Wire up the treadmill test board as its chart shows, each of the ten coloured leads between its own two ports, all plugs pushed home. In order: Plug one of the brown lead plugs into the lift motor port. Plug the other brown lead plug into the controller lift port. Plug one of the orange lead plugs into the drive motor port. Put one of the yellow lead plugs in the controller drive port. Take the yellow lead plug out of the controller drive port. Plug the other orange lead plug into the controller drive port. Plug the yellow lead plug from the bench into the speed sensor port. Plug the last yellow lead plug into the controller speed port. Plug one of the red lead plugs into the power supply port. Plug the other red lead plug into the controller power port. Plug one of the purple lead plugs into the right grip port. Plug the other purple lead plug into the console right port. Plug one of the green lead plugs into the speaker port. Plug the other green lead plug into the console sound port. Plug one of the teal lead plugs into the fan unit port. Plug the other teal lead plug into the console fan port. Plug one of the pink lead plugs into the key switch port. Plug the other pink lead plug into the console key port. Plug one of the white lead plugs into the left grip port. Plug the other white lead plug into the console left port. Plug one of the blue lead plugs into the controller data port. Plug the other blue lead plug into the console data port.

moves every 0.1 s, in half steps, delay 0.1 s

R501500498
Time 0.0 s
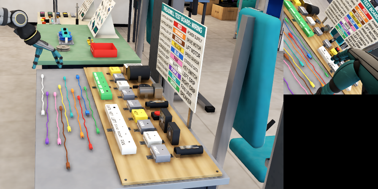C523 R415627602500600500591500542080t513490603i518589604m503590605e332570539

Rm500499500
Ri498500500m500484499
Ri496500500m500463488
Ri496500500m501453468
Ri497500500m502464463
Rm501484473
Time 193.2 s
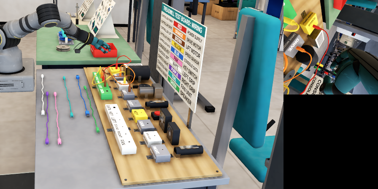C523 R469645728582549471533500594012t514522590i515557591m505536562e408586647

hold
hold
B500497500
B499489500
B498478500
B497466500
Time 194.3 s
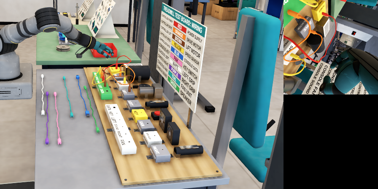C523 R474645707582549471533500594012t514522590i515557591m505536562e412586622

R500498500 B493431499
B494433499
B494437500
B495443500
B496452500
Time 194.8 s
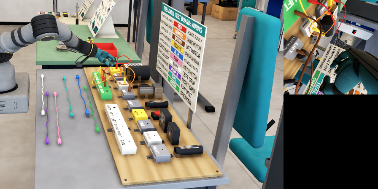C523 R480644669582549472533500594012t514522590i515557591m505536562e417586588

B497462500
B497474500
B498486500
hold
hold
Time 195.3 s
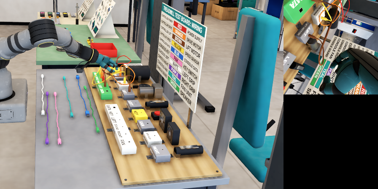C523 R482644651582549472533500594012t514522590i515557591m505536562e420586570

hold
hold
R499498497500498500500
R494500487501492503500t500501500i500498500
R488498474498482506500t500504499i500496499m500500499
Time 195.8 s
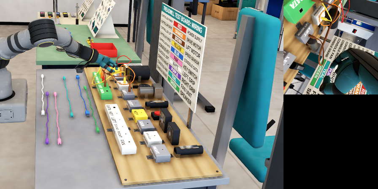C523 R482644652583549472533500595012t514522590i515557591m505536562e420586570

R486498451497466512500t500501500i500499500m500500501
R483496433493450519500m500500501e413438436
R488498414486438529500m500500501e392402470
R491498402478434536500
R489498394467436541500
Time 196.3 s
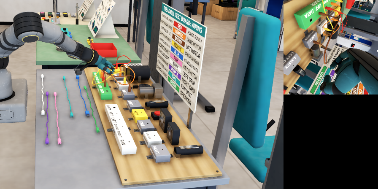C523 R480644643583556491508505600010t514523590i515555591m505536562e408577560

R481494391459438543500
R466492389452442543500
R449492390445446543500
R434498390442450544500
R424504391439452544500
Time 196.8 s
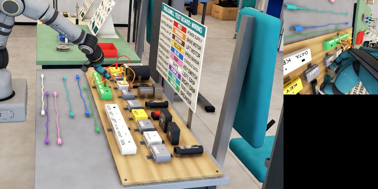C523 R474645622564577504460528587010t514523590i515555591m505536562e394560574

R418508394438454546500
R411510397440454547500
R405514403441454548500
R401518409443454549500
R397528419442454551500
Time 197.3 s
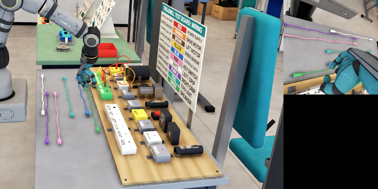C523 R456647599539591486425540552010t514523590i515555591m505536562e392558580

R394538428440454550500
R391554441441454548500
R392568451441456545500
R404584461440456543500
R420594469442458537500
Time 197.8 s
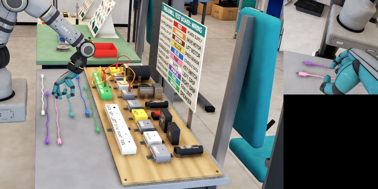C523 R436654585519590460404526514010t514523590i515555591m505536562e396559582

R440602474449462529500
R457600478458470521500
R472586480474480512500
R484564485485488505500
R490538489
